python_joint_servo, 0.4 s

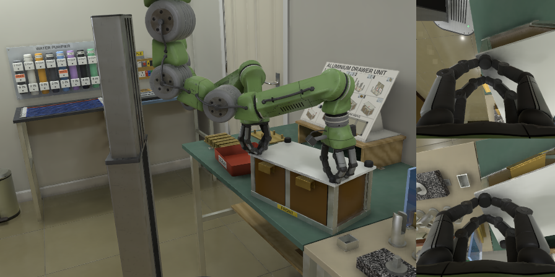R joints 24 -5 60 51 139 127 9, 517 -372 177, 10 3 -99, -23 97 0, 18, tips 18 -18 146, 18 16 146, -18 5 145, -18 -4 146. L joints -50 -11 44 84 126 144 7, 329 -120 177, 2 -10 -99, 97 22 0, 18, tips 18 16 146, 18 -18 145, -18 -5 145, -18 4 145. Torso joints 845. Base. Camera 131 -1343 621, 3 95 -30, 100 -5 -6
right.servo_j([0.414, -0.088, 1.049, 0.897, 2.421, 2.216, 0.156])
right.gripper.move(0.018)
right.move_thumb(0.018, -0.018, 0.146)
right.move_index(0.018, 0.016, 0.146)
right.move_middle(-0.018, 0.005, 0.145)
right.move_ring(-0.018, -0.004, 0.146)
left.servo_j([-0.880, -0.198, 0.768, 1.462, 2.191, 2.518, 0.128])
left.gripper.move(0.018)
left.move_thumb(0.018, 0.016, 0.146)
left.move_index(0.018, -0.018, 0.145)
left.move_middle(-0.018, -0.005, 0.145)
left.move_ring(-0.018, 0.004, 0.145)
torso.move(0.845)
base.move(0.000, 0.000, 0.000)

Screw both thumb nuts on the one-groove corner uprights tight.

right.servo_j([0.413, -0.083, 1.029, 0.926, 2.402, 2.226, 0.314])
right.gripper.move(0.003)
right.move_thumb(0.018, 0.015, 0.126)
right.move_index(0.018, -0.030, 0.113)
right.move_middle(-0.018, -0.037, 0.110)
right.move_ring(-0.018, 0.040, 0.108)
left.servo_j([-0.880, -0.220, 0.812, 1.430, 2.209, 2.520, -0.068])
left.gripper.move(0.003)
left.move_thumb(0.018, -0.017, 0.126)
left.move_index(0.018, 0.027, 0.115)
left.move_middle(-0.018, 0.037, 0.109)
left.move_ring(-0.018, -0.036, 0.110)
